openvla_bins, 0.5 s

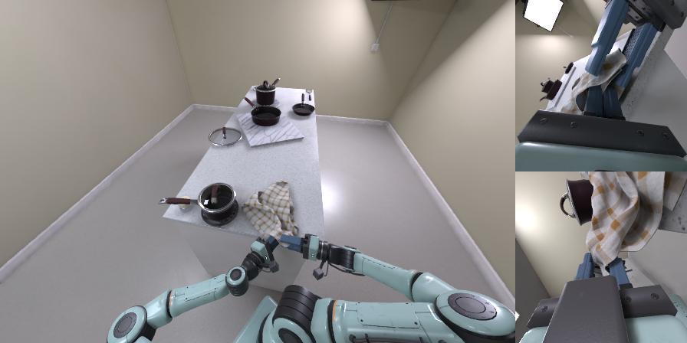R 103 266 658, -92 -11 37, 16 76 63, 28. L 83 258 691, 66 -42 62, 28 91 31, 6. Camera 1623, 0 -72 -69

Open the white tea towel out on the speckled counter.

129 128 128 128 128 128 76 128 128 128 128 128 128 0
